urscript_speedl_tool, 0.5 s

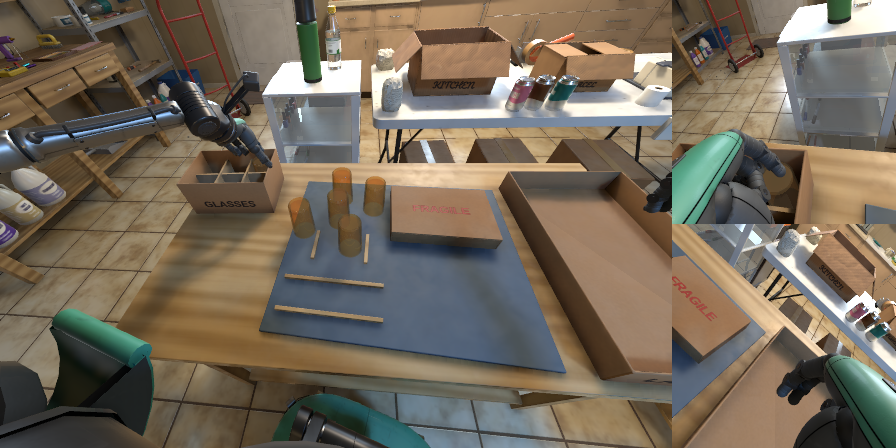R 452 269 211, 0 100 0, -4 0 100, 60, tips 15 9 124, 23 84 125, 7 85 125, -10 40 66, -21 39 60. L -201 335 528, 36 92 18, 45 -1 -89, 39, tips 15 -10 125, 15 -84 125, 6 -43 74, -10 -40 66, -21 -39 59. Base. Head 20 40. Camera 474, -4 75 66, 100 6 0

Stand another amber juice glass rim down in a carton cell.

speedl(in_tool([0.000, 0.000, 0.000, 0.00, 0.00, 0.00]), a=5) # right
rq_move(95) # right
set_thumb([0.000, 0.000, 0.000]) # right
set_index([0.000, 0.000, 0.000]) # right
set_middle([0.000, 0.000, 0.000]) # right
set_ring([0.000, 0.000, 0.000]) # right
set_little([0.000, 0.000, 0.000]) # right
speedl(in_tool([0.019, 0.148, 0.019, -0.29, 0.00, 0.67]), a=5) # left
rq_move(151) # left
set_thumb([0.000, 0.000, 0.000]) # left
set_index([0.000, 0.000, 0.000]) # left
set_middle([0.000, 0.000, 0.000]) # left
set_ring([0.000, 0.000, 0.000]) # left
set_little([0.000, 0.000, 0.000]) # left
set_base([0.000, 0.000, 0.000])
set_head([0.00, 0.00])
